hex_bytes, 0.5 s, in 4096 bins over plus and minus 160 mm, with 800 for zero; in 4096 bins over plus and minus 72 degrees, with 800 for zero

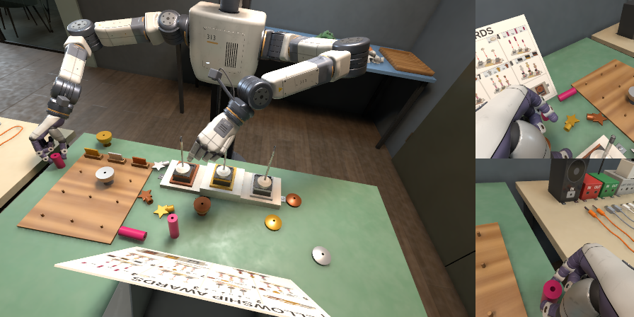R -533 597 549, 27 89 -36, -80 0 -60, 11, tips 15 28 124, 15 63 125, 6 43 72, -10 40 63, -21 39 57. L -62 439 468, -43 89 18, 39 0 92, 26, tips 15 -18 124, 15 -75 126, 6 -43 74, -10 -40 66, -22 -39 59. Base. Camera 1417, 8 69 72, 99 -12 0

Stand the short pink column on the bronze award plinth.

91476171082980C7B5FFF8028018078008008008028057C98018007C780480B7DB6863118848047F3800B9D800800800800800800800800800800800800800800800800800800
